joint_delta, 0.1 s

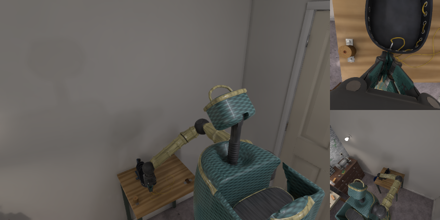R joints 86 3 63 94 75 66 -73, 639 206 84, 15 -3 -99, -18 -98 0, 1. Torso joints 791. Camera -470 522 1313, 82 -35 -45, -42 -91 -5

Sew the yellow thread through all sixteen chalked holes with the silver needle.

R491509516485549498455499
